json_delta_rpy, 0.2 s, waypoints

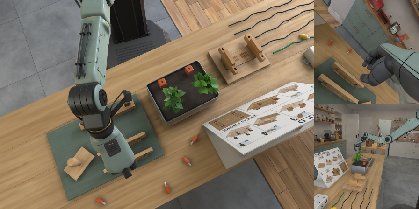R 842 -131 185, 4 -17 -98, 97 25 0, 26, tips 19 34 149, 31 78 150, 8 79 150, -13 48 80. Camera 916 -11 904, -28 4 -96, 26 96 -4

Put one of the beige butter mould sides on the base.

{"arm": {"position": {"x": 0.0, "y": 0.0, "z": -15.0}, "thumb": {"thumb_x": 0.1, "thumb_y": -0.2, "thumb_z": 0.0}, "index": {"index_x": 0.0, "index_y": 0.2, "index_z": 0.0}, "middle": {"middle_x": -0.7, "middle_y": -0.6, "middle_z": -0.5}, "ring": {"ring_x": 0.3, "ring_y": 0.0, "ring_z": -0.7}}}
